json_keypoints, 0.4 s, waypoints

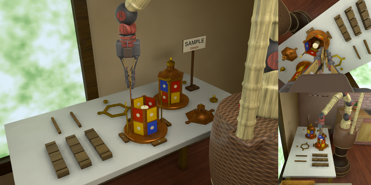R 460 289 1019, 1 0 -100, 52 85 1, 3. Base. Camera -402 743 1444, 78 -45 -43, -52 -86 -5
{"arm": {"points": [459.3, 288.4, 1139.0, 454.6, 279.3, 1018.9, 466.3, 298.6, 1019.1]}, "base": [0.0, 0.0, 0.000]}

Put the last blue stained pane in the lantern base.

{"arm": {"points": [459.2, 288.8, 1126.6, 455.2, 280.2, 1006.5, 465.6, 297.3, 1006.6]}}
